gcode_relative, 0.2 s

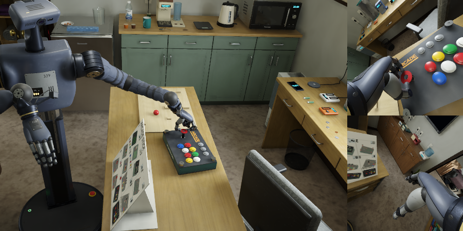R 500 -34 352, 0 0 -100, 97 26 0, 96, tips 15 -12 123, 21 106 124, 4 106 125, -13 107 122, -28 104 102. L 229 663 86, 0 -12 -99, -14 -98 12, 20, tips 17 -23 107, 17 -70 108, 6 -44 64, -10 -42 57, -21 -41 52. Base. Camera 1470 -32 1130, -74 38 -55, 41 91 7

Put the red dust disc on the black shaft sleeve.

T2 G91 G1 X0.3 Y0.0 Z-6.9 A-6.9 B0.7 C0.0 S4.3
